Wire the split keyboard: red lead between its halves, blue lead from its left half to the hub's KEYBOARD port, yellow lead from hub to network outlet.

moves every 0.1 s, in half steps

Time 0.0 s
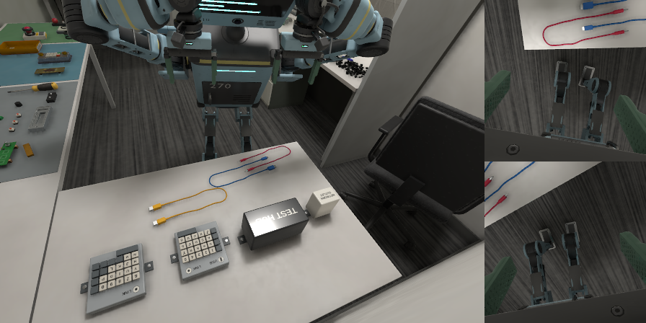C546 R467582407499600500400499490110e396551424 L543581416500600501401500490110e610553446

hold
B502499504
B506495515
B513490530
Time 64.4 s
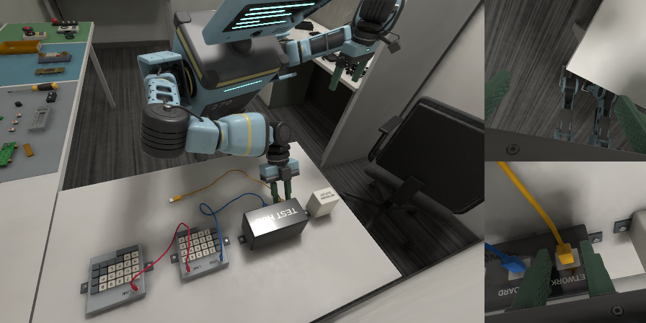C546 R539645346519584449594500535031e461576344 L587581417499600501418500443110e619558481

R493482509500498500500
R488472517499496504500
R476464517501490510500
R458460517502480516500
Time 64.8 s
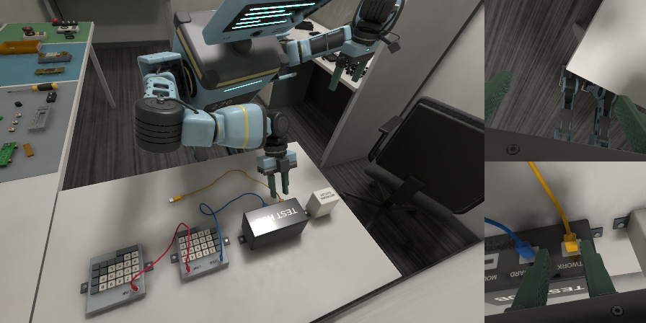C546 R535639349518585450592504540031e459573344 L587581417499600501418500443110e619557481

R438458512503468525503
R423462506504458533500e429460501
R411468503505452537500
R407474502507450537500
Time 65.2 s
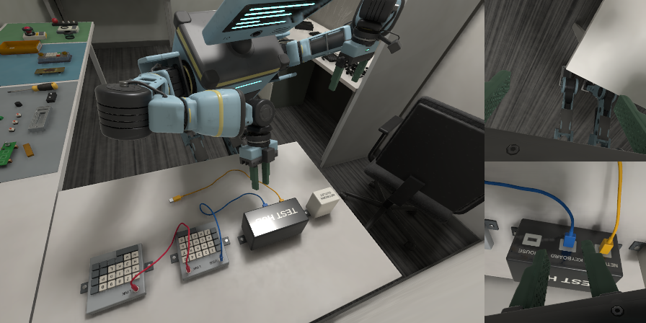C546 R518631350512590458571522567034e444566344 L587581417499600501418500443110e619558481

R403480504509448538503
R403486504510448536500
R403492502512448534500
R401496501512446532500
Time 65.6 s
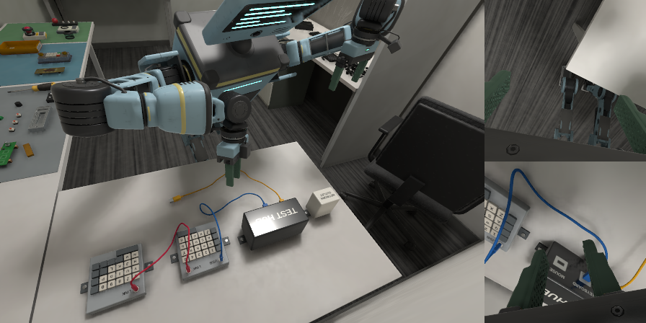C546 R497628351503595469534529590037e425566345 L587581417499600501418500443110e619558481

R401502501512444530503
R401506501515444528500e411546517
R403512502517446526500e413552521
R405518502517446526500
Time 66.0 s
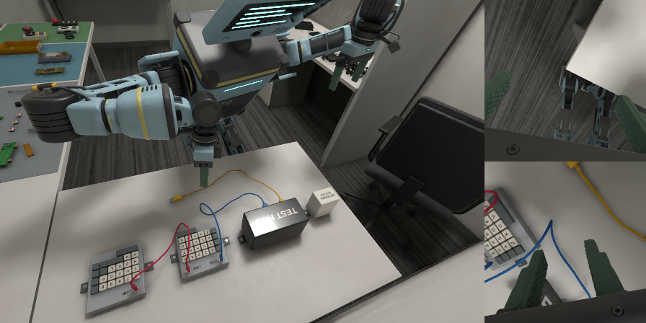C546 R476630352495598479490520597040e405575350 L586581417499600501418500443110e619557481

R409524502517446524503
R413530503518448520500
R427536501516454516500
R445538501512466514500
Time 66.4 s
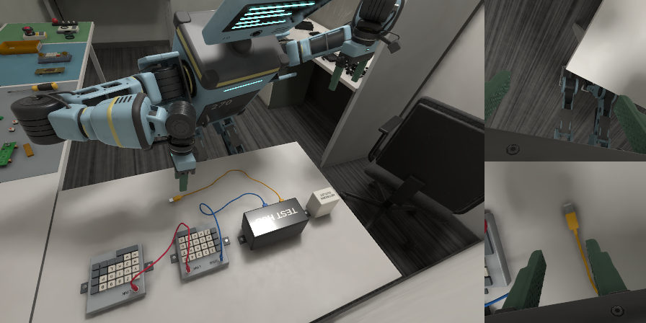C546 R459636353488599489454505589043e390584357 L586581417499600501418500443110e619558481

R468534500509478509500
R486524500
R496514499502496502500
hold
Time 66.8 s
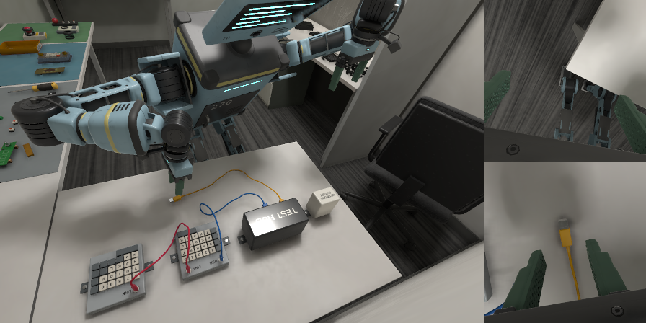C546 R456641353485598491447500585043e387587359 L587581417499600501418500443110e619557481

hold
hold
R500508500500502500483
R500522500500504500500
R498538498500504500500
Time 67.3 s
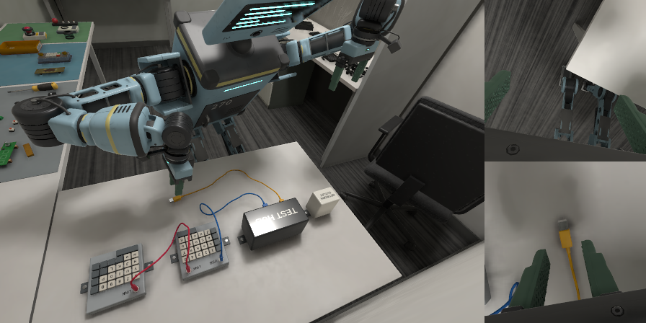C546 R456643353485598491449500586028e387587359 L587581417500600501418500443110e619557481

R498546498498504498500
R498544498498504498500
R500536500500502500500
R500528500
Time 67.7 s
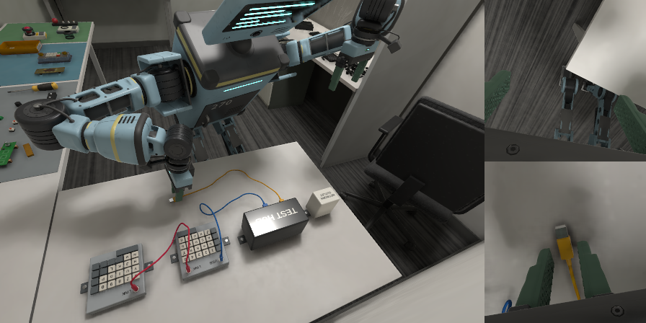C546 R456652353485599491451501587026e387590359 L586581417500600501418500443110e619557481

R500522500
R500516500
R500508500
hold
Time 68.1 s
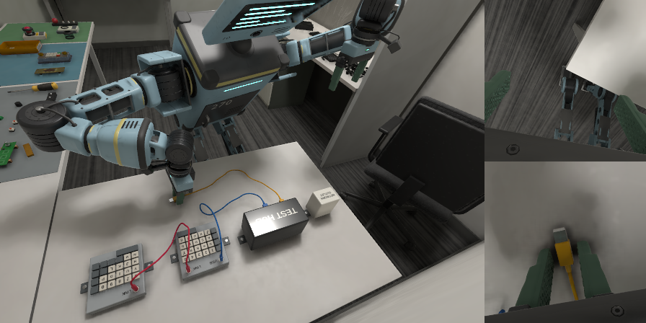C546 R456656353485599491451500587026e387591359 L586581417500600501418500443110e619557481

R500502500500502500473
hold
hold
hold
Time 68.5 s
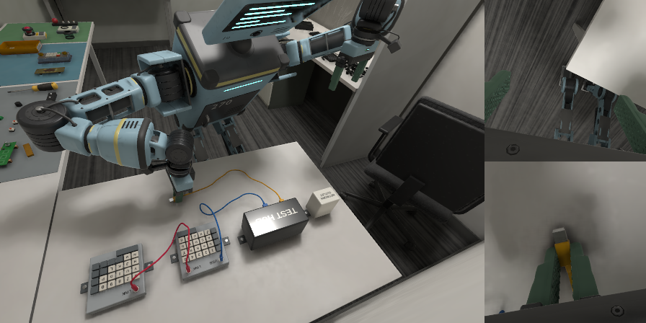C546 R456656353485598491451500587012e388591359 L586581417499600501418500443110e619557481

hold
hold
R500494498
R502486498500498500500
R508472501500496500500e504486499 Le500500500
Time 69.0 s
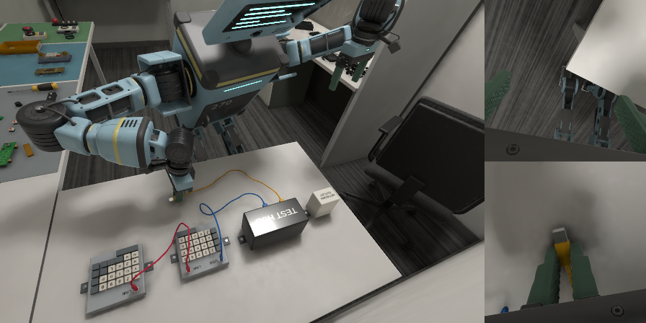C546 R456654353485598491451500587012e387590359 L586581417499600501418500443110e619558481

R516460504500492498500e511480495
R534450504502484498500
R550446506502476500500
R567448509502470500500
